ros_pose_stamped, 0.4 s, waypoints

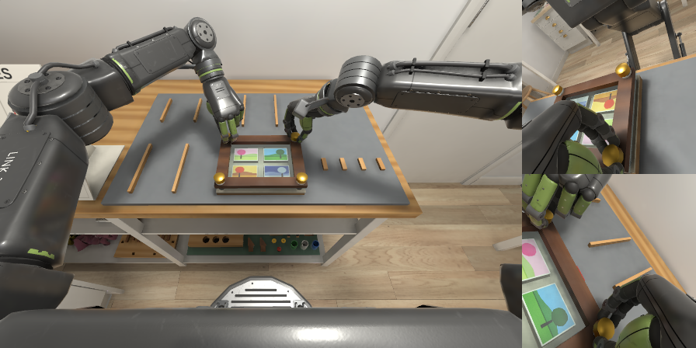R 502 -99 69, -1 0 -100, 85 52 -1, 16, tips 16 33 124, 25 64 125, 7 63 125, -10 43 56, -22 42 51. L 506 98 69, 0 0 -100, 85 53 0, 16, tips 15 -33 123, 24 -64 125, 5 -64 125, -11 -43 56, -22 -42 51. Base. Head 0 54. Camera 97 -1 450, 59 0 -81, 0 -100 0
right_pose: {position: {x: 0.5021, y: -0.0993, z: 0.0690}, orientation: {x: -0.490, y: -0.871, z: 0.003, w: 0.002}}
right_gripper: {position: 0.0157}
right_thumb: {thumb_x: 0.0161, thumb_y: 0.0330, thumb_z: 0.1236}
right_index: {index_x: 0.0251, index_y: 0.0640, index_z: 0.1249}
right_middle: {middle_x: 0.0066, middle_y: 0.0634, middle_z: 0.1249}
right_ring: {ring_x: -0.0099, ring_y: 0.0434, ring_z: 0.0556}
right_little: {little_x: -0.0218, little_y: 0.0421, little_z: 0.0510}
left_pose: {position: {x: 0.5062, y: 0.0977, z: 0.0690}, orientation: {x: -0.487, y: -0.874, z: 0.001, w: 0.002}}
left_gripper: {position: 0.0161}
left_thumb: {thumb_x: 0.0149, thumb_y: -0.0331, thumb_z: 0.1235}
left_index: {index_x: 0.0236, index_y: -0.0644, index_z: 0.1252}
left_middle: {middle_x: 0.0054, middle_y: -0.0640, middle_z: 0.1246}
left_ring: {ring_x: -0.0106, ring_y: -0.0426, ring_z: 0.0558}
left_little: {little_x: -0.0220, little_y: -0.0417, little_z: 0.0513}
base: {forward: 0.0000, left: 0.0000, turn_left: 0.000}
head: {pan: -0.003, tilt: 0.942}

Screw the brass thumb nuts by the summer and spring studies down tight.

right_pose: {position: {x: 0.5030, y: -0.0989, z: 0.0689}, orientation: {x: -0.494, y: -0.870, z: 0.006, w: 0.002}}
right_gripper: {position: 0.0003}
right_thumb: {thumb_x: 0.0198, thumb_y: 0.0546, thumb_z: 0.1151}
right_index: {index_x: 0.0211, index_y: 0.0481, index_z: 0.1189}
right_middle: {middle_x: 0.0062, middle_y: 0.0515, middle_z: 0.1198}
right_ring: {ring_x: -0.0100, ring_y: 0.0436, ring_z: 0.0554}
right_little: {little_x: -0.0211, little_y: 0.0412, little_z: 0.0515}
left_pose: {position: {x: 0.5062, y: 0.0965, z: 0.0714}, orientation: {x: -0.489, y: -0.872, z: -0.001, w: 0.002}}
left_gripper: {position: 0.0006}
left_thumb: {thumb_x: 0.0141, thumb_y: -0.0553, thumb_z: 0.1145}
left_index: {index_x: 0.0217, index_y: -0.0494, index_z: 0.1205}
left_middle: {middle_x: 0.0053, middle_y: -0.0517, middle_z: 0.1199}
left_ring: {ring_x: -0.0108, ring_y: -0.0428, ring_z: 0.0554}
left_little: {little_x: -0.0216, little_y: -0.0416, little_z: 0.0513}
base: {forward: -0.0001, left: 0.0000, turn_left: 0.000}
head: {pan: 0.000, tilt: 0.941}
